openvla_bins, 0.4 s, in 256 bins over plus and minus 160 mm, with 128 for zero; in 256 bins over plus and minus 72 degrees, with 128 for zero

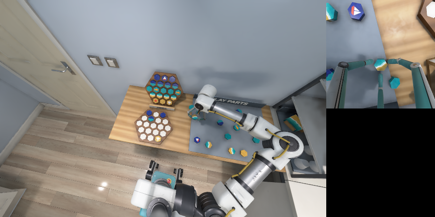R 243 58 923, 1 48 88, -57 -72 40, 50, tips 0 -32 199, 27 16 199, -27 16 200. Base. Camera 878, 0 -47 -88

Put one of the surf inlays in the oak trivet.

128 130 132 129 128 128 33 128 134 128 123 125 128 133 125 128 128 128 128
